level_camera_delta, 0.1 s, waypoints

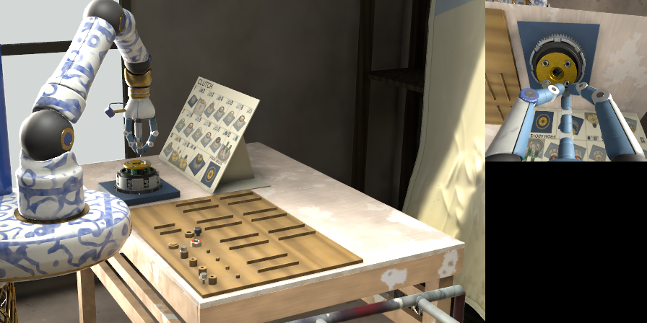R -287 578 2067, 0 100 -1, -3 1 100, 8, tips 0 -12 146, 10 6 146, -11 7 146. Base. Camera 708, 0 29 96, 100 -1 0

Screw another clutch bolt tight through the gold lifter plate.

R499508502501500500492t500506497i492495496m507495497 B500500500
